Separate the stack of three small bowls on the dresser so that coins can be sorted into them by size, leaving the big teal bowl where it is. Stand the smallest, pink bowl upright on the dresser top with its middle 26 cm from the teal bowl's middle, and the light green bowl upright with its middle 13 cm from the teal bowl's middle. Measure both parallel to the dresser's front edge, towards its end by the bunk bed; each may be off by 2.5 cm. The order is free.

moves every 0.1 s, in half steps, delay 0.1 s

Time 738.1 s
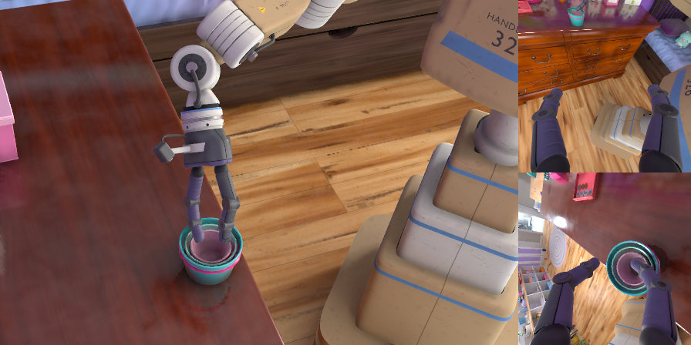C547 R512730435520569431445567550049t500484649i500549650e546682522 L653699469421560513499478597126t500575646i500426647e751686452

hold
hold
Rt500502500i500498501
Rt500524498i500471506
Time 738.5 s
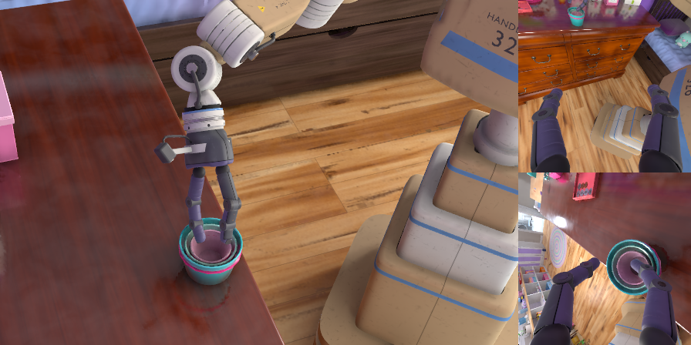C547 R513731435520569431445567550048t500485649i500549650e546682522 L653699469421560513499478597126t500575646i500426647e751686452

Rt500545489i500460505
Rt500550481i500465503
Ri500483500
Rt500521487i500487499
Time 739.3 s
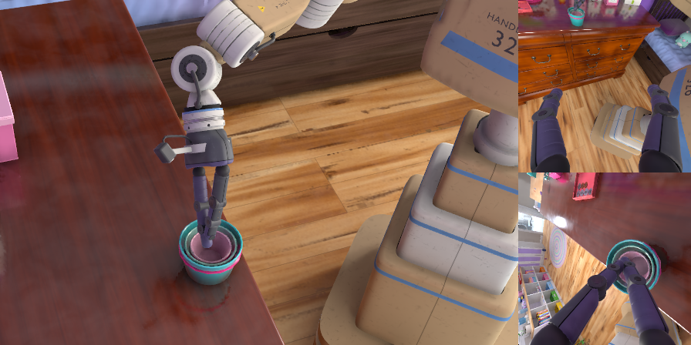C547 R513731435520569431445567550000t500522643i500533658e546682522 L653699469421560513499478597126t500575646i500426647e751686452

Rt500495501
Rt500495502
Rt500495501
Rt500495502i500487498
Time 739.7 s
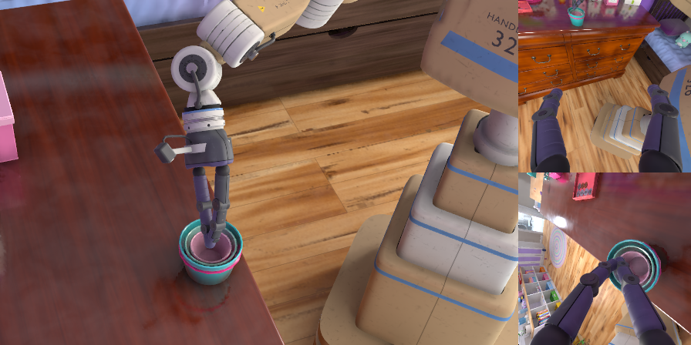C547 R513731435520569431445567550000t500512648i500523658e546682522 L653699469421560513499478597126t500575646i500426647e751686452

Rt500495502
Rt500495502
Rt500495502
Rt500495501
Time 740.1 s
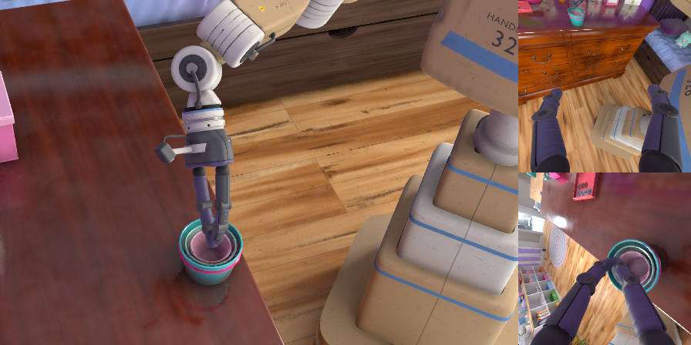C547 R513731435520569431445567550000t500505650i500517657e546682522 L653699469421560513499478597126t500575646i500426647e751686452

Rt500495501
Rt500495501
Rt500495501
Rt500495501i500498500
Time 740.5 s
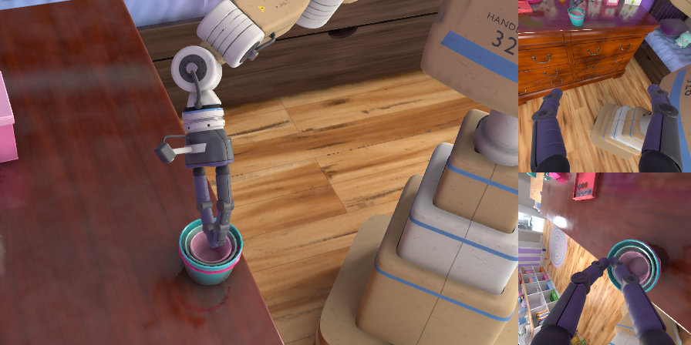C547 R513731435520569431445567550000t500498651i500513656e546682522 L653699469421560513499478597126t500575646i500426647e751686452

Rt500494500
R504500507t500491499
R503504505t500491499
R505508504t500491498
R506508506t500491498
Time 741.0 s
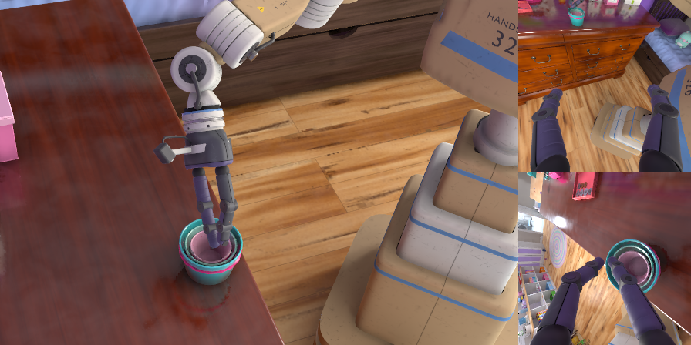C547 R513732435520569431445567550008t500488651i500513656e545683522 L653699469421560513499478597126t500575646i500426647e751686452

R506508506t500491497
R505508504t500491497
R505506504t500489497
R506504506t500490499
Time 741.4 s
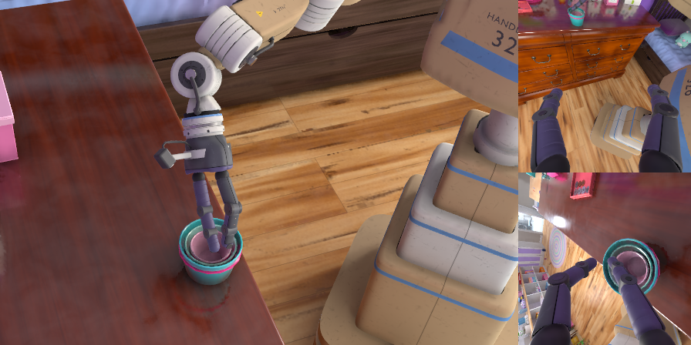C547 R513734435520569431445567550019t500477647i500512656e545684522 L653699469421560513499478597126t500575646i500426647e751686452

R504502507t500494499
R503500505
hold
Rt500499500
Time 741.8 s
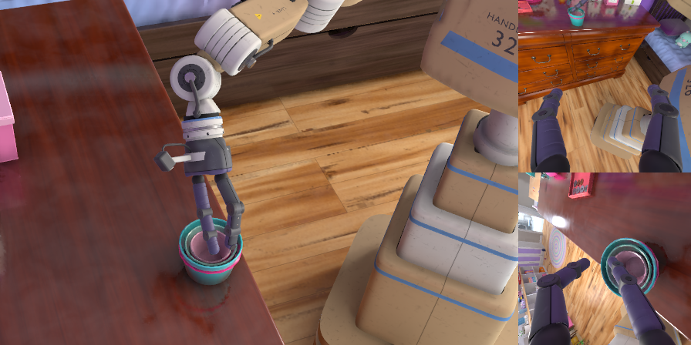C547 R513735435520569430445567550027t500469646i500512656e545685522 L653699469421560513499478597126t500575646i500426647e751686452

hold
R506506510501498502500
R510520517504496502500
R511528514504498502500
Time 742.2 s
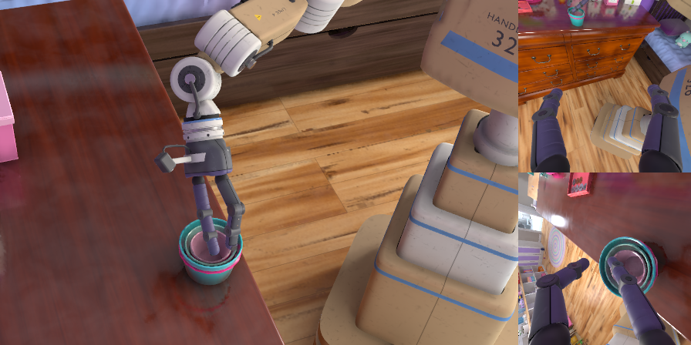C547 R513737436520570432443565550028t500469646i500512656e545685523 L653699469421560513499478597126t500575646i500426647e751686452

R511528507
R513520502
R513510499e510512489
R512504500
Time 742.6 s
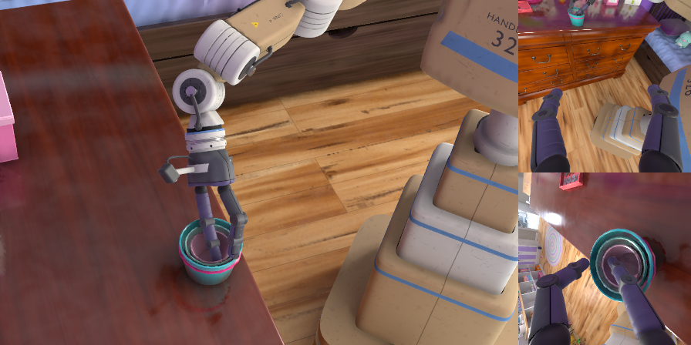C547 R515743436520571432443565551028t500468646i500512656e545688522 L653699469421560513499478597126t500575646i500426647e751686452

R508502502
R505502504
R505500504
hold
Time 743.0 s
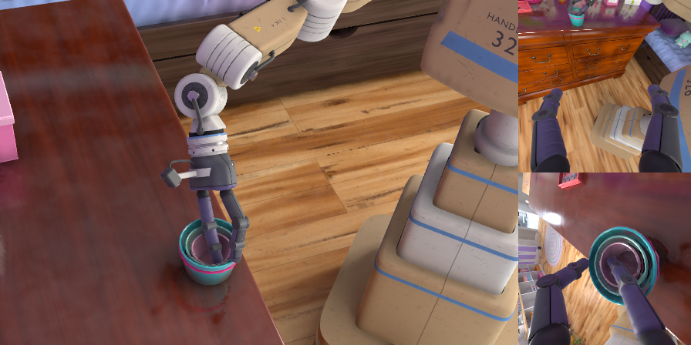C547 R515744435520571432443565551028t500468646i500512656e546689522 L653699469421560513499478597126t500575646i500426647e751686452

Rt500501500
Rt500503500
Rt500513502
Rt500519498
Rt500517497i500499500
